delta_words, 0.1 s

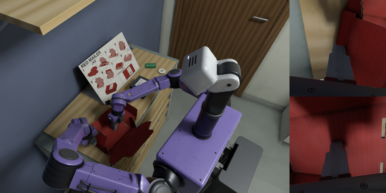R -161 1040 617, -19 95 -23, 58 30 76, 0. L -253 987 494, 10 99 13, 61 -17 78, 0. Base. Camera 1927, 2 77 64, 100 -2 0

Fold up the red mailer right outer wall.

R right 1 down 14 near 2 tipright 1 L left 25 up 1 near 31 tipaway 2 tipright 2 B500500500
